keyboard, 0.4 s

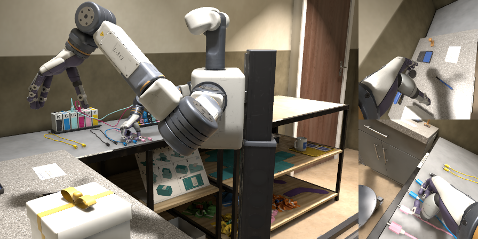R -220 460 1535, 21 95 -24, -75 0 -67, 9, tips 18 30 107, 18 65 108, 6 43 74, -10 40 66, -22 39 59. L -290 143 818, 0 100 0, 99 0 -11, 96, tips 15 12 123, 21 -106 124, 4 -106 125, -13 -107 122, -28 -104 102. Base. Camera 458, 0 22 98, 100 0 0

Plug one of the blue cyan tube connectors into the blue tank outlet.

R> f2 x1
